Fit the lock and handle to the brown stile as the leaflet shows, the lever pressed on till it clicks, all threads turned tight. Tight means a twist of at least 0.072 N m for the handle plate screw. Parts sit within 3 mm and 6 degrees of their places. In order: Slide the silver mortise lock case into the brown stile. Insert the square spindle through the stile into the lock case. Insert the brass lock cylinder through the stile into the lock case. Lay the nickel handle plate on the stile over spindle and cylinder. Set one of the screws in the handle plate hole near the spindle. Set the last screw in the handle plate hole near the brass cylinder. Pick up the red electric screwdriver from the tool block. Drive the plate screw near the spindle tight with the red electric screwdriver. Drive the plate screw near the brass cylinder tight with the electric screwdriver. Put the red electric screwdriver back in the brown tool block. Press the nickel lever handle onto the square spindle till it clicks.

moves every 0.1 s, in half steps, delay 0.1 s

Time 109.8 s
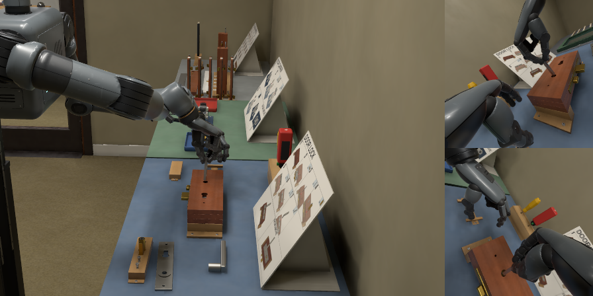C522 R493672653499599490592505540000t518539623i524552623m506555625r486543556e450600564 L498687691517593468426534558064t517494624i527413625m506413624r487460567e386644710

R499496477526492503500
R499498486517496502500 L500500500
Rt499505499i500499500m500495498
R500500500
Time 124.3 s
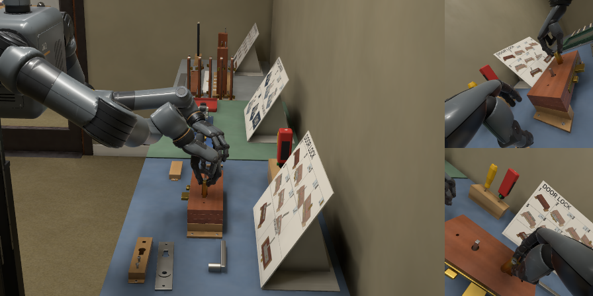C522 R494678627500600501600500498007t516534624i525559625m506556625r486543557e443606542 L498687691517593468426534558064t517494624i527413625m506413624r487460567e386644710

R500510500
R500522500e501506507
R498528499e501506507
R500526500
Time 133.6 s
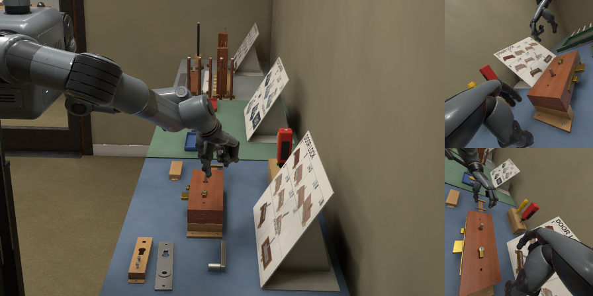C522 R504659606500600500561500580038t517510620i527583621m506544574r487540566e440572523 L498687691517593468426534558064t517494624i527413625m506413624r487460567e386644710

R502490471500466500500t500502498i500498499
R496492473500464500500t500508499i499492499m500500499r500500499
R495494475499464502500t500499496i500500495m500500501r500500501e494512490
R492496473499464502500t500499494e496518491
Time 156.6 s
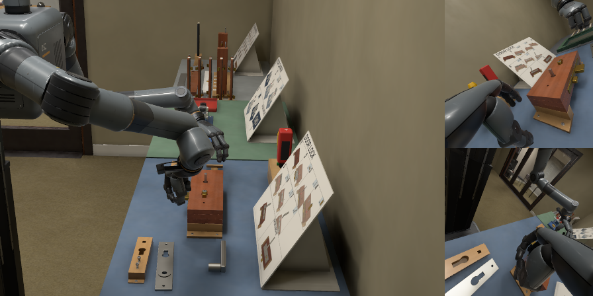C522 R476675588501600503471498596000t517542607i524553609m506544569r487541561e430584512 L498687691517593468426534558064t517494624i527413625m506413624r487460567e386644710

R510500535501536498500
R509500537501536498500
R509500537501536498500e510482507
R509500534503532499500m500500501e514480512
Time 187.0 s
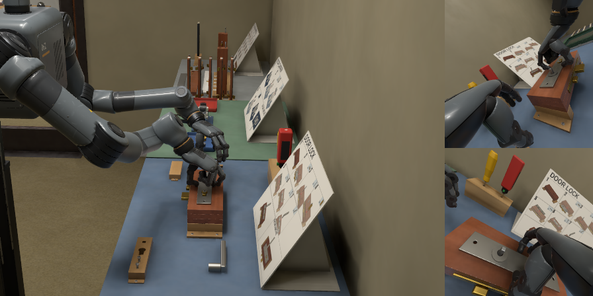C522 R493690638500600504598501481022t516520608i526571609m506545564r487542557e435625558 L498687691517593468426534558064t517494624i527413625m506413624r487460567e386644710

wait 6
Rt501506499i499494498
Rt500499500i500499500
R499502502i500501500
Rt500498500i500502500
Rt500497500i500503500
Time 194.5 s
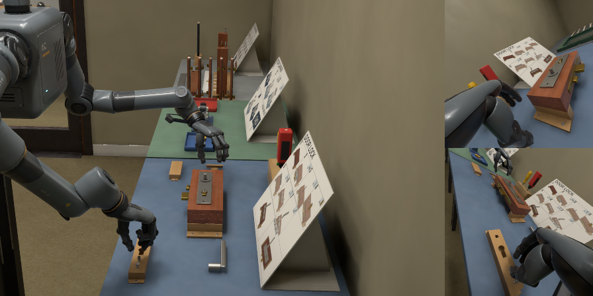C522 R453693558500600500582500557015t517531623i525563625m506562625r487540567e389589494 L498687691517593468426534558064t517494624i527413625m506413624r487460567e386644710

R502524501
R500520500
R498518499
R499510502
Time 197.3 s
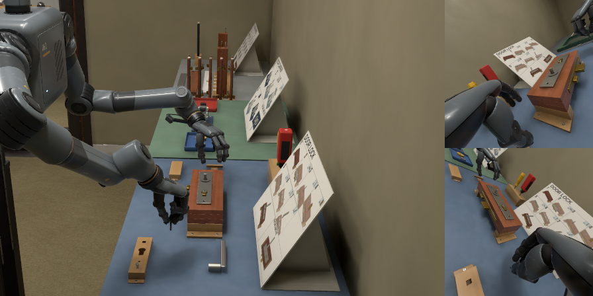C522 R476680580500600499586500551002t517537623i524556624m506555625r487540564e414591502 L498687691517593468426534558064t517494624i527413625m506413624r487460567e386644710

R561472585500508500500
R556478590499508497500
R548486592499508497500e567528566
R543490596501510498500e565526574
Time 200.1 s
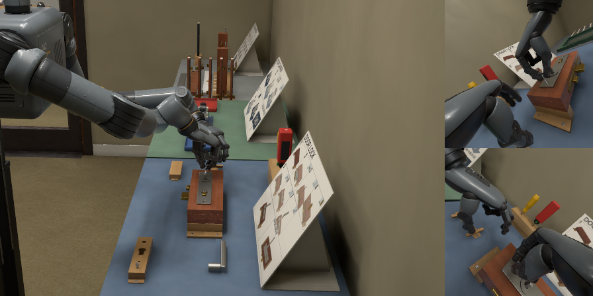C522 R493682663500600500597500524002t517537623i524556624m506555625r487540564e444613572 L498687691517593468426534558064t517494624i527413625m506413624r487460567e386644710

hold
hold
R500508500
R500514500
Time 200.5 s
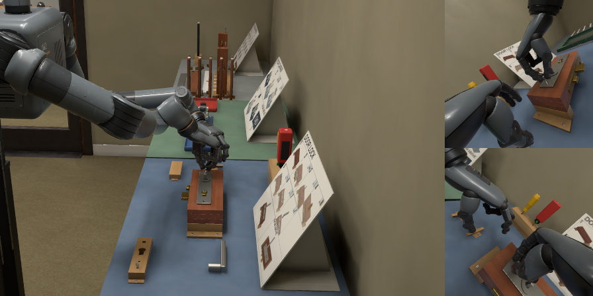C522 R493683663500600500597500524002t517537623i524556624m506555625r487540564e444613572 L498687691517593468426534558064t517494624i527413625m506413624r487460567e386644710

R498510499t500501500
Rt500499500i500501500m500501500
R500500500t500498500i500502500m500502500
Rt500498500i500503500m500503500
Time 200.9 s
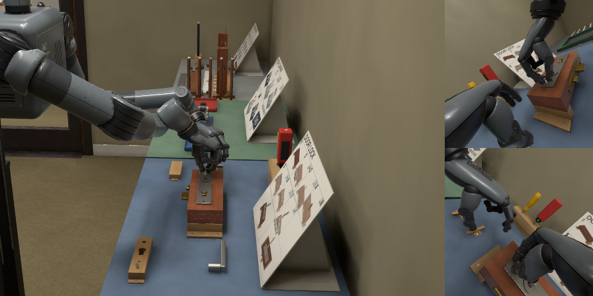C522 R493684663500600500597500524004t517536623i524557624m506556625r487540564e443614572 L498687691517593468426534558064t517494624i527413625m506413624r487460567e386644710

Rt500497500i500503500m500503500
Rt500495500i500505500m500507500r500500501
Rr500500502
Ri500503500
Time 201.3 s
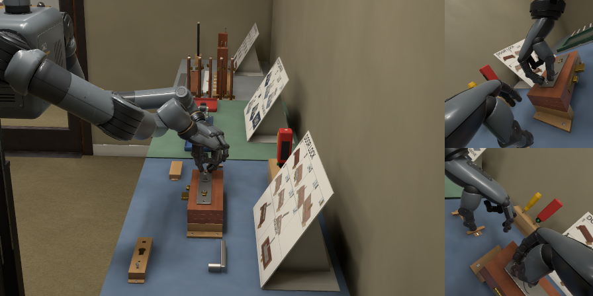C522 R493684663500600500597500524013t517532623i525561624m506562624r487540564e443614572 L498687691517593468426534558064t517494624i527413625m506413624r487460567e386644710

Ri500502500r500500502
hold
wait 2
R503476490502496501500
R508454477503490504500
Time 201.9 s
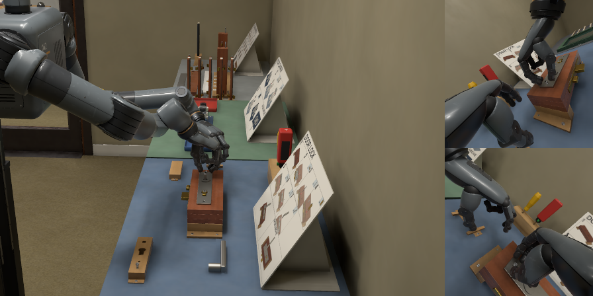C522 R493682662500600500597500526016t517531623i525563624m506563625r487540566e444613570 L498687691517593468426534558064t517494624i527413625m506413624r487460567e386644710

R515452456503480506500e518464433
R519462435507470508500t500501500e516460416
R524462427508466511500t499500500
R522464426508466511500t499500500
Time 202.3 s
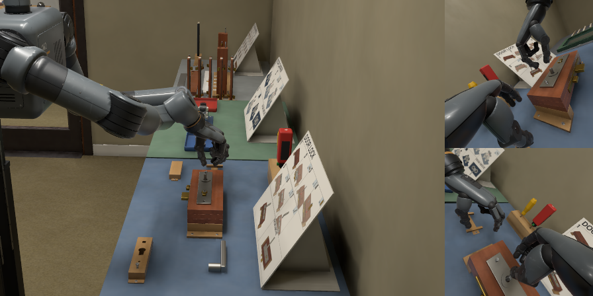C522 R497673650494600504589504545016t517531623i525563624m506563625r487540566e447605553 L498687691517593468426534558064t517494624i527413625m506413624r487460567e386644710

R519468424509466509500t500499500
R513472418508466511500
R496484407506468510500
R479500400505472507500
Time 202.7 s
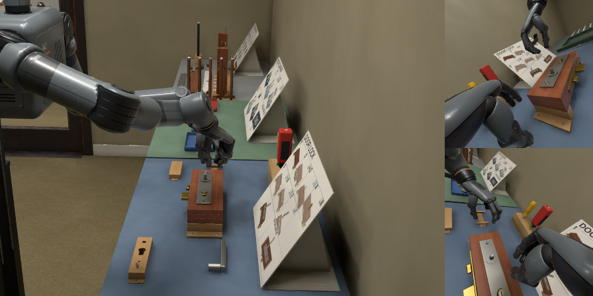C522 R499667632486599507575506566017t517530623i525563624m506563625r487540566e445595536 L498687691517593468426534558064t517494624i527413625m506413624r487460567e386644710

R462518402504482505500e462474420
R448532411503490504500t500501500
R441540416501494503500
R438542421501494503500
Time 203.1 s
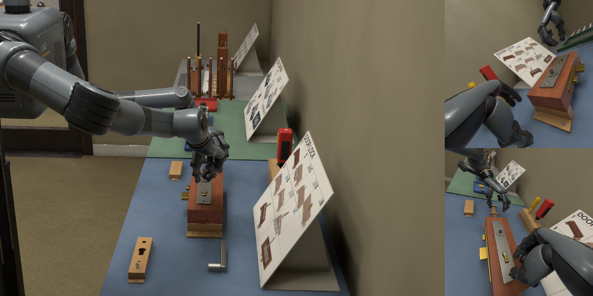C522 R487674610484598508567505574016t517531623i525563624m506563625r487540566e435592519 L498687691517593468426534558064t517494624i527413625m506413624r487460567e386644710

R440542422
R440544422502496501500
R438544421
R438542421500496500500
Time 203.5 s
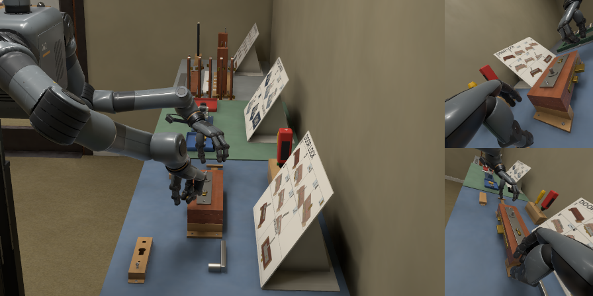C522 R473683592484598508565504576016t517531623i525563624m506563625r487540566e422592507 L498687691517593468426534558064t517494624i527413625m506413624r487460567e386644710

R442538418498498499500
R445532418497504496500
R449524413497510494500
R454518409495516493500
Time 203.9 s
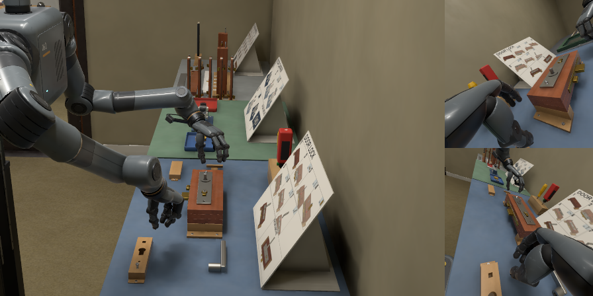C522 R463689576487599507567504574016t517531623i525563624m506563625r487540566e406589498 L498687691517593468426534558064t517494624i527413625m506413624r487460567e386644710

R456512405492520489500
R460506406492524486500
R467504418492524486500e413492485
R474504434492518489500
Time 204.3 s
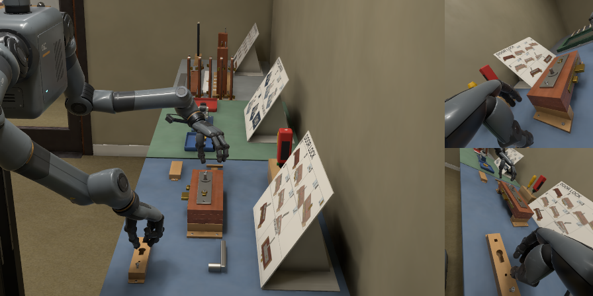C522 R454691555497600502579501561016t517531623i525563624m506563625r487540566e386587493 L498687691517593468426534558064t517494624i527413625m506413624r487460567e386644710

R487502461496510495500
R498502487498504499500
hold
hold
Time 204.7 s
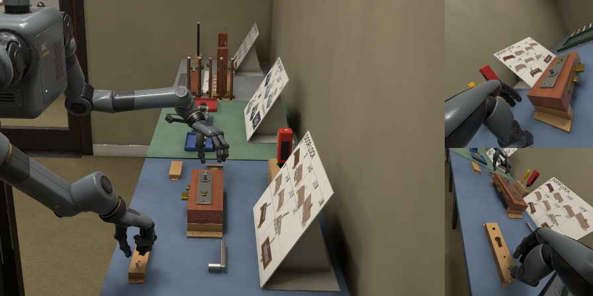C522 R453691550499600500582501558016t517531623i525563624m506563625r487540566e381586492 L498687691517593468426534558064t517494624i527413625m506413624r487460567e386644710

hold
hold
hold
R501500503
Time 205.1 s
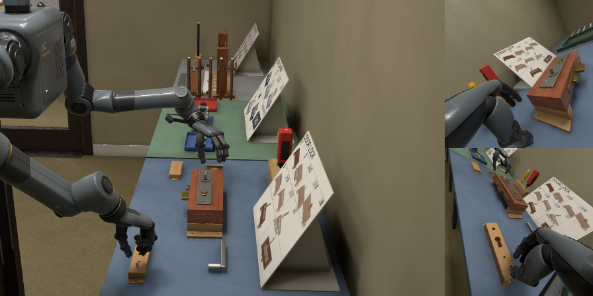C522 R453691550499600500582501558016t517531623i525563624m506563625r487540566e381586492 L498687691517593468426534558064t517494624i527413625m506413624r487460567e386644710

hold
hold
hold
R501516498499500497500
R504530497
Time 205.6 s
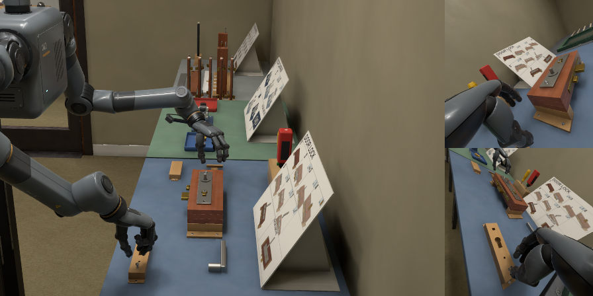C522 R453691550500600499582500558016t517531623i525563624m506563625r487540566e380588493 L498687691517593468426534558064t517494624i527413625m506413624r487460567e386644710

R503530499
R503522499501500498500
R500520500
R497518501
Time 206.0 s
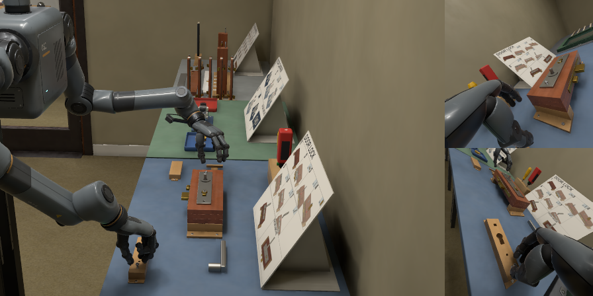C522 R453698550501600500582499558016t517531623i525563624m506563625r487540566e380594494 L498687691517593468426534558064t517494624i527413625m506413624r487460567e386644710

R500510500
hold
R500500500
Rt500502500i500498500m500497500
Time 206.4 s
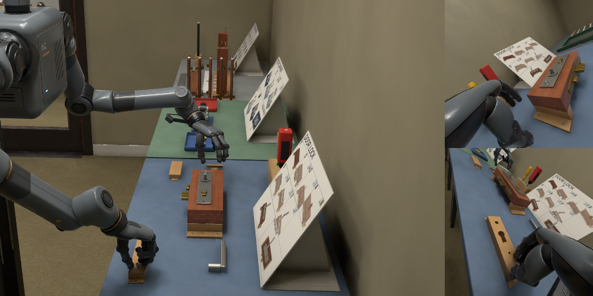C522 R453700550501600500582499558016t517531623i525563624m506563625r487540566e380595494 L498687691517593468426534558064t517494624i527413625m506413624r487460567e386644710

R500500500t500504500i500496500m500495500
Rt500504500m500495500
Rt500504500i500496500m500495500
Rt500504500i500496500m500495500
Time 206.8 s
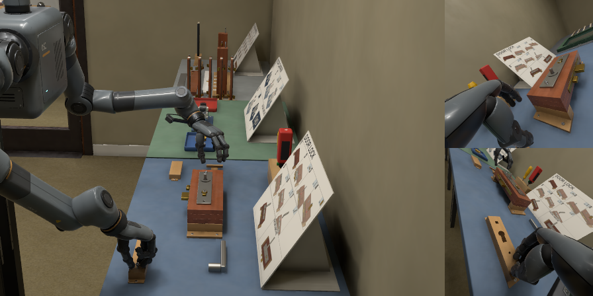C522 R453700550501600500582499558006t517536623i525559625m506557625r487540566e380596494 L498687691517593468426534558064t517494624i527413625m506413624r487460567e386644710

Rt500504500i500496500m500495500
Rt500504500i500495500m500495500
Rt500499500i500495500m500498500
Rt500503499i500499499m500499499
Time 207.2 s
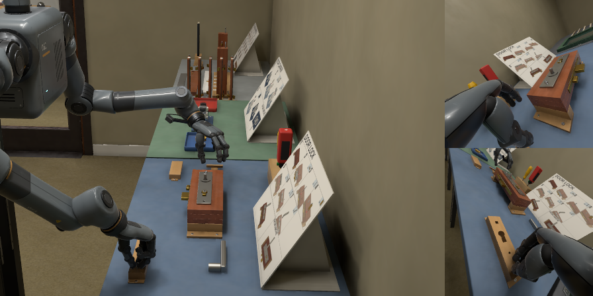C522 R453699550501600500582499558001t517537624i524555625m506554625r487540566e380596494 L498687691517593468426534558064t517494624i527413625m506413624r487460567e386644710

Rr500500498
Ri500502499
Rr500500498
hold
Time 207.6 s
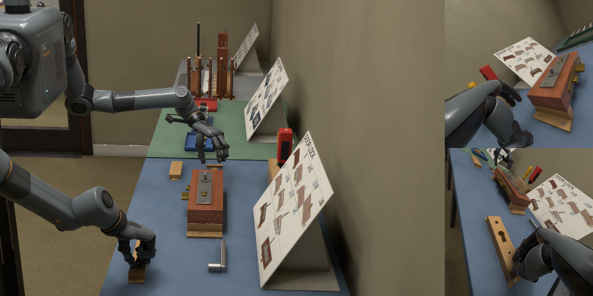C522 R453700550501600500582499558001t517538623i524557624m506554625r487540564e380596494 L498687691517593468426534558064t517494624i527413625m506413624r487460567e386644710

hold
R500480500t500501500i500498500r500501499
R503462506
R519460533500506500500
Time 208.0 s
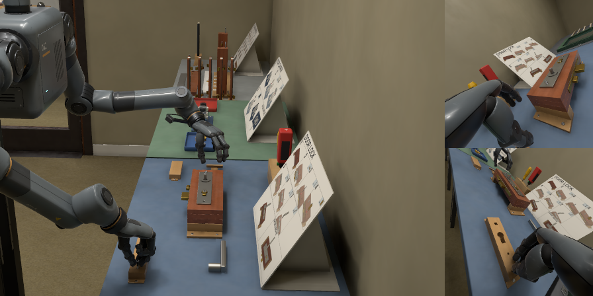C522 R454694551501600500582499557002t517537624i524557625m506554624r487541563e380592493 L498687691517593468426534558064t517494624i527413625m506413624r487460567e386644710

R536466560500510500500t500503499
R548470579499512502500
R553474588499514502500
R553476590500514500500
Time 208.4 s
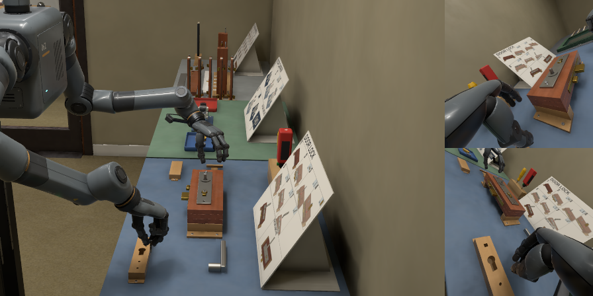C522 R463689566500600499587500550001t517538623i524556625m506554624r487541563e389599496 L498687691517593468426534558064t517494624i527413625m506413624r487460567e386644710

R553476590500514500500e561562535
R554474589500514500500e567558543
R556474590500514500500e567558552
R555476591500516500500e568556560
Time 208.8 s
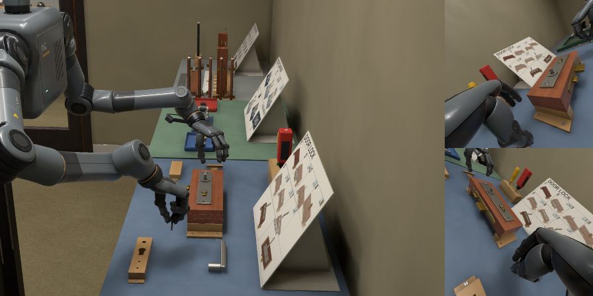C522 R475684586499600500592501540001t517538623i524556625m506554624r487541563e403613505 L498687691517593468426534558064t517494624i527413625m506413624r487460567e386644710

R555474591499516497500e568550567
R554474589499514497500e567540573
R553474588500514500500
R545478577500512500500
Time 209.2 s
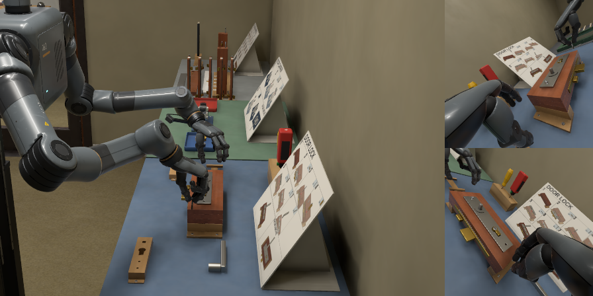C522 R488679606499600500596501529001t517538623i524556625m506554624r487541563e418622521 L498687691517593468426534558064t517494624i527413625m506413624r487460567e386644710

R537482561501510498500
R521490532
R506496510
R499500497 L499498497
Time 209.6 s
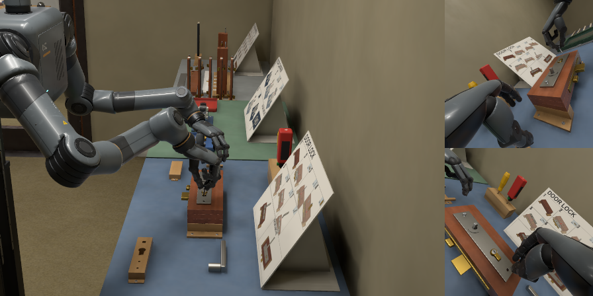C522 R493676615500600500597501524001t517538623i524557625m506554624r487541563e424624530 L498687691517593468426534558064t517494624i527413625m506413624r487460567e386644710

hold
hold
R499500502
R499504502
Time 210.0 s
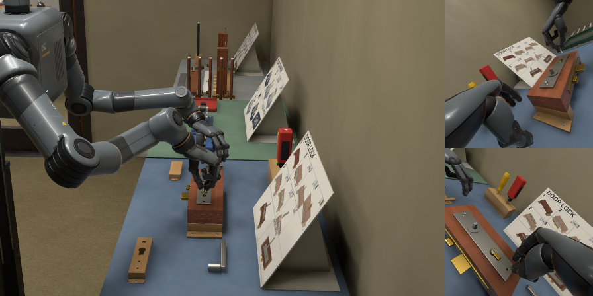C522 R493676615500600500597500525001t517538623i524557625m506554624r487541563e424624530 L498687691517593468426534558064t517494624i527413625m506413624r487460567e386644710

R501512503
R501518503
R499518502
R500514500
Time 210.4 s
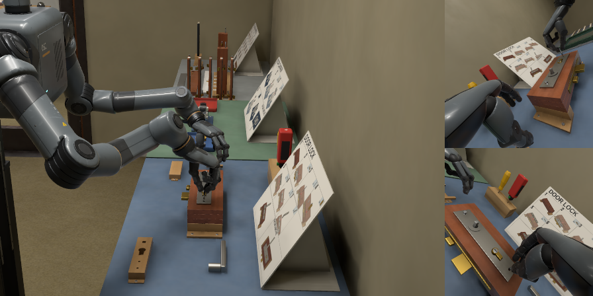C522 R493680615500600500597500525001t517538623i524557625m506554624r487541563e423625531 L498687691517593468426534558064t517494624i527413625m506413624r487460567e386644710

R500510500
R500508500
R500508500
R500506500
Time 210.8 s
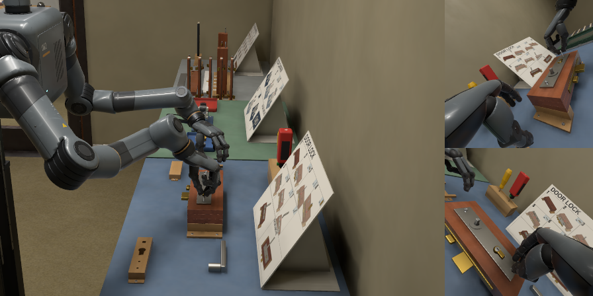C522 R493682615500600500597500525001t517538623i524557625m506554624r487541563e423626531 L498687691517593468426534558064t517494624i527413625m506413624r487460567e386644710

hold
hold
R500508500
R500516500t501502500m500499500
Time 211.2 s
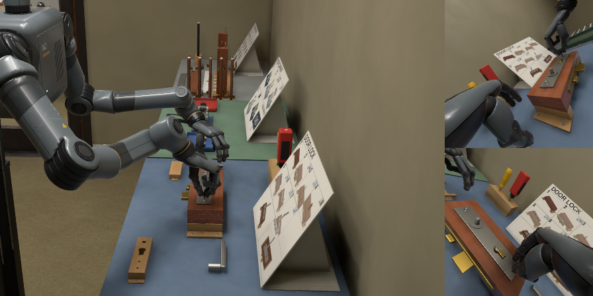C522 R493683615500600500597500525001t517538623i524557625m506554624r487541563e423626531 L498687691517593468426534558064t517494624i527413625m506413624r487460567e386644710

Rt500501500i500499500
Rt500499500i500501500m500501500
R500500500t500499500i500502500m500502500
Rt500498500i500503500m500503500
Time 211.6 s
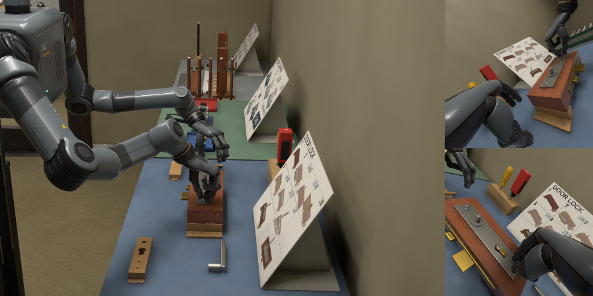C522 R493684615500600500597500525004t517537624i524558625m506556625r487541563e423627532 L498687691517593468426534558064t517494624i527413625m506413624r487460567e386644710

Rt500497500i500503500m500503500
Rt500494500i501506500m500507500r500500501
Ri500504500r500499502
hold
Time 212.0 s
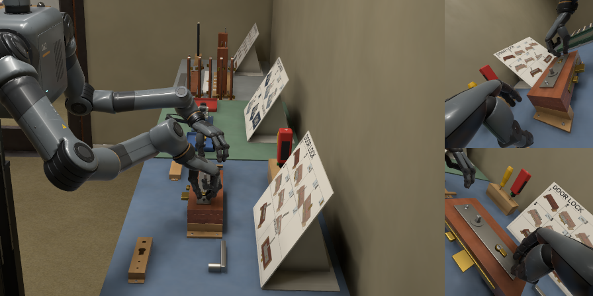C522 R493684615500600500597500525013t517532624i525563625m506561625r487541564e423627532 L498687691517593468426534558064t517494624i527413625m506413624r487460567e386644710

Rr500499502
hold
Rr500500501
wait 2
R498478492e503486486 L514476496505504496500
R495458477501500498500 L529448488510510490500t500499500i500501500m500501500
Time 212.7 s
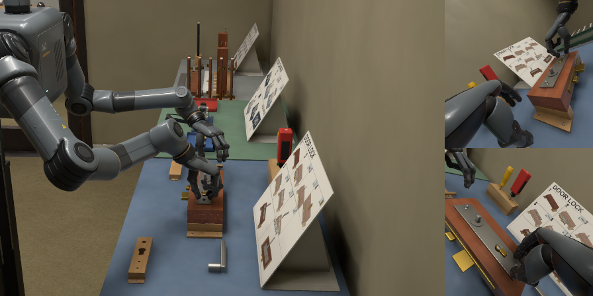C522 R493682615500600500597500525016t517531624i525563625m506563625r487540566e423626531 L499685691518593469427534559064t517494624i527413625m506413624r487460567e387643710

R487462448502496492500 L539426483515514485500
R480478423504490489500 L545416479518516483500
R481490421508486481500 L546412477518518483500
R484496437509484475500 L548412478517518482500t500499500
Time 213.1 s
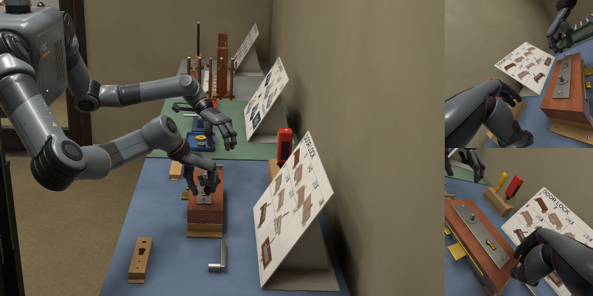C522 R490676601510599504595490531016t517531624i525563625m506563625r487540566e413621516 L509668687526594478439534572063t517493624i527414625m506414624r487460567e396640714

R485500456507482474500 L548412483517518482500
R488502471506484476500e447492467 L547416485517518482500
R494504485506490485500 L550424484518518480500
R498504495 L552432480519518481500t500499500
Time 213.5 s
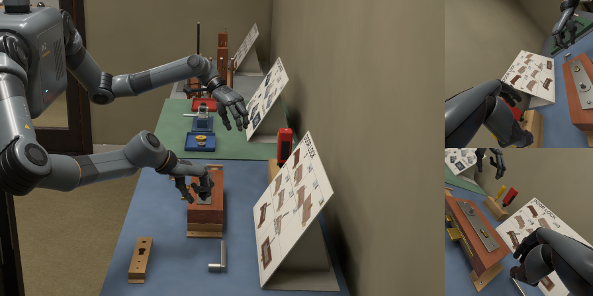C522 R488676594525596509588474539016t517531624i525563625m506563625r487540566e402619508 L519651683536592485453532582062t517493624i527414625m506414624r487460567e408634716

L554450479519520481500i500501500m500501500
L554468479519520481500
L552484480519520481500
L552494480519520478500
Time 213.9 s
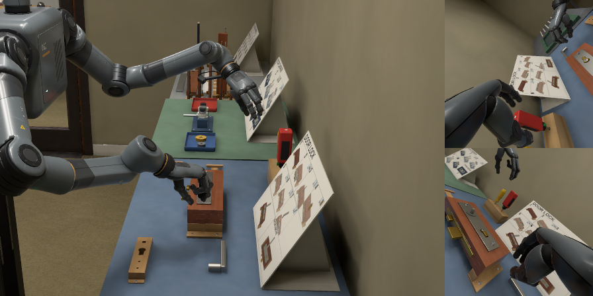C522 R488676593525596510588473540016t517531624i525563625m506563625r487540566e402619508 L531641679548588493470524592061t517492624i527415625m506414624r487460567e420627714

L553504479519520478500
L553512479520518479500
L552514480520518479500
L552514480520520479500
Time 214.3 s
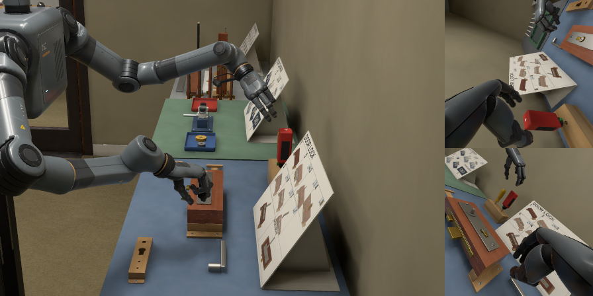C522 R488676594525596510588473540016t517531624i525563625m506563625r487540566e402619509 L543642675560580497488513598061t517492624i527415625m506414624r487460567e429622709

L549516481519518481500
L544514483516516484500
L525508491510510490500
hold
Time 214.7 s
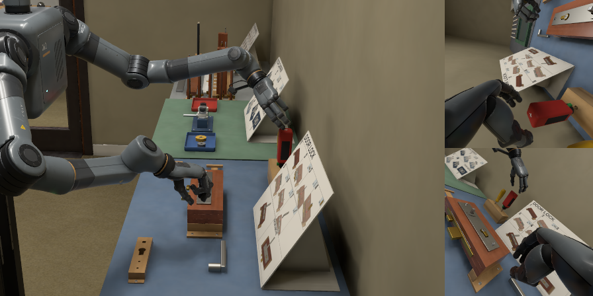C522 R488676593525596510588473540016t517531624i525563625m506563625r487540566e402619509 L554645671570571499502500600061t517492624i527415625m506414624r487460567e436617704

hold
L497498501
L498502499
L497516501498498499500
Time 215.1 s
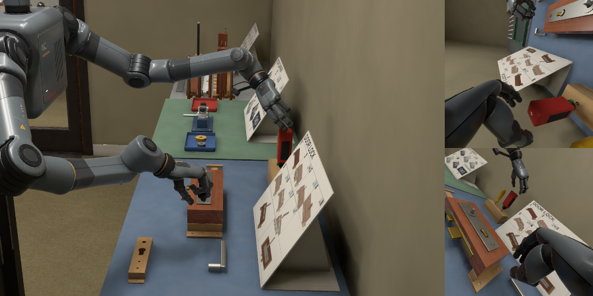C522 R488676594525596510588473540016t517531624i525563625m506563625r487540566e402619509 L554645671571571499502499600061t517492624i527415625m506414624r487460567e436618704

L496532503498496499500
L496536503497496501500
L497534501
L498534499
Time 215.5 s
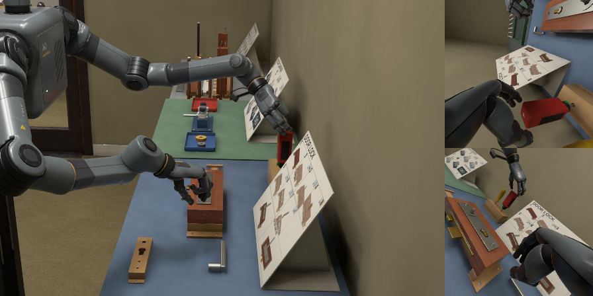C522 R488676594525596510588473540016t517531624i525563625m506563625r487540566e402619508 L554653671571571499500501600061t517492624i527415625m506414624r487460567e434620703

L498532499
L498518499
L500506500
hold
